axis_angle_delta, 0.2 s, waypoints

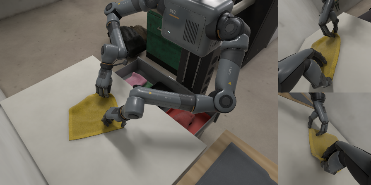R 506 -146 158, -1 1 -100, 90 43 0, 1, tips 19 43 120, 25 62 124, 6 60 124, -13 56 121. L 581 22 143, 1 -2 -100, -34 94 -2, 46, tips 17 -15 123, 26 -78 124, 6 -78 124, -15 -78 121. Base. Camera 872 490 953, -46 -49 -74, -73 69 0

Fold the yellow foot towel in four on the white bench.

right position: 0.2 0.3 -0.1; gripper: 0.0; thumb: 0.0 1.6 -0.7; index: -0.1 -1.4 -0.5; middle: 0.0 -0.6 -0.3; ring: 0.0 0.0 0.0
left position: 0.0 0.0 -0.1; rotation: -0.88 0.38 -0.29 0.1; gripper: 2.6; thumb: 0.1 -1.9 -0.3; index: -0.1 1.0 -0.1; middle: 0.0 0.5 -0.1; ring: 0.0 0.5 0.0
base: 0.0 0.0 0.0
